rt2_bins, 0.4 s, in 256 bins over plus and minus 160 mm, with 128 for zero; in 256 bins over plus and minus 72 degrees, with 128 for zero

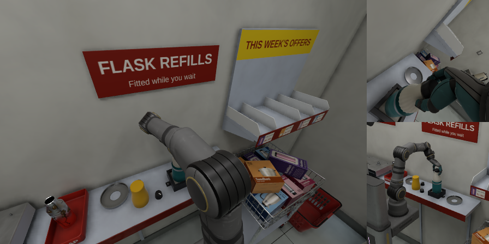R 441 -66 196, 0 0 -100, -8 -100 0, 36, tips 13 15 104, 18 64 105, 3 63 105. Base. Camera 20 120 653, 75 -37 -54, -44 -90 0

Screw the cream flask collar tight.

0 129 128 128 128 128 161 124 128 119 129 128 134 129 128 134 129 128 128 128
